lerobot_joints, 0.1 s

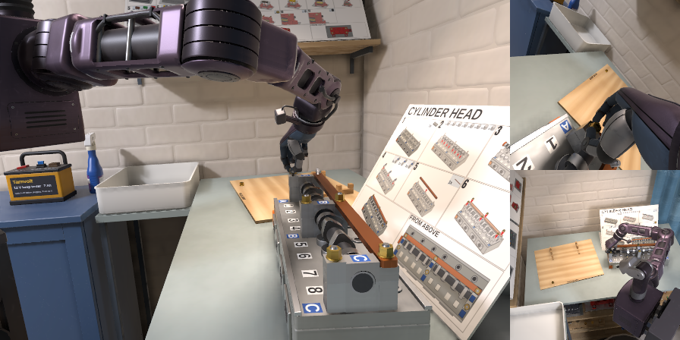R joints 73 84 -86 95 121 -57 -64, 418 -360 133, 0 0 -100, 49 87 0, 3, tips 17 27 90, 15 49 92, 5 37 58, -8 34 53, -18 34 47. Torso joints 693. Base. Camera -168 -767 294, 73 65 -21, 65 -76 -5
{"j1.pos": 73.4, "j2.pos": 84.4, "j3.pos": -86.1, "j4.pos": 94.6, "j5.pos": 120.5, "j6.pos": -56.9, "j7.pos": -63.6, "grip.pos": 4, "thumb_x.pos": 16.6, "thumb_y.pos": 27.2, "thumb_z.pos": 90.4, "index_x.pos": 15.1, "index_y.pos": 49.1, "index_z.pos": 92.0, "middle_x.pos": 5.5, "middle_y.pos": 37.1, "middle_z.pos": 58.2, "ring_x.pos": -8.1, "ring_y.pos": 33.9, "ring_z.pos": 53.2, "little_x.pos": -18.0, "little_y.pos": 34.2, "little_z.pos": 47.2, "t1.pos": 692.9, "forward.pos": 0.0, "left.pos": 0.0, "turn_left.pos": 0.0}

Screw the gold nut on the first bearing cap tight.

{"j1.pos": 73.5, "j2.pos": 84.3, "j3.pos": -86.0, "j4.pos": 94.3, "j5.pos": 120.5, "j6.pos": -57.0, "j7.pos": -63.6, "grip.pos": 11, "thumb_x.pos": 14.5, "thumb_y.pos": 23.6, "thumb_z.pos": 89.9, "index_x.pos": 14.4, "index_y.pos": 53.0, "index_z.pos": 91.2, "middle_x.pos": 5.5, "middle_y.pos": 37.1, "middle_z.pos": 58.0, "ring_x.pos": -8.1, "ring_y.pos": 33.9, "ring_z.pos": 52.9, "little_x.pos": -17.7, "little_y.pos": 34.2, "little_z.pos": 46.4, "t1.pos": 692.9, "forward.pos": 0.1, "left.pos": -0.1, "turn_left.pos": 0.0}
